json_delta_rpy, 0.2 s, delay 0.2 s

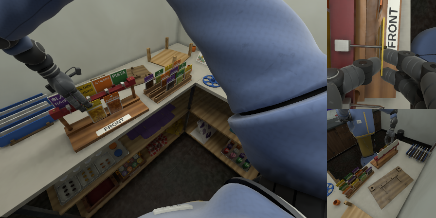R 658 178 191, 1 -23 -97, -94 -34 7, 0, tips 0 -11 176, 15 10 178, -15 9 178. Base. Camera 132 -26 634, 64 -22 -73, -32 -95 0

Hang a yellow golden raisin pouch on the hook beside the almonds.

{"arm": {"grip": 0.04, "thumb": {"thumb_x": 0.0, "thumb_y": -2.8, "thumb_z": 0.3}, "index": {"index_x": 0.0, "index_y": 2.6, "index_z": 0.3}, "middle": {"middle_x": 0.0, "middle_y": 2.5, "middle_z": 0.3}}}
